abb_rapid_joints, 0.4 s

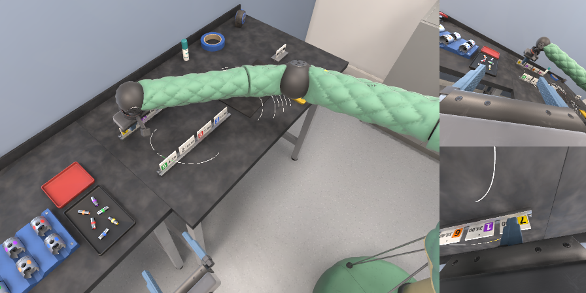R joints 76 34 -69 62 55 -84 58, 1069 -379 56, 32 -20 -93, 54 84 0, 0. L joints 48 43 -53 118 23 -28 -123, 818 49 160, 74 -67 -7, -63 -72 29, 110. Torso joints 561. Camera 675 193 826, 9 -56 -82, -99 -14 -1
T_ROB_R: MoveAbsJ [76.5,34.1,-69.0,62.4,54.9,-83.9,58.0], vmax, fine, tool0;
T_ROB_R: g_MoveTo 0.0;
T_ROB_L: MoveAbsJ [47.6,43.5,-52.8,118.0,22.8,-27.8,-123.0], vmax, fine, tool0;
T_ROB_L: g_MoveTo 110.0;
Set_torso [561.2];

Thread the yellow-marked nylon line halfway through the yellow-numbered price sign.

T_ROB_R: MoveAbsJ [74.3,39.8,-69.3,73.8,54.2,-79.5,52.6], vmax, fine, tool0;
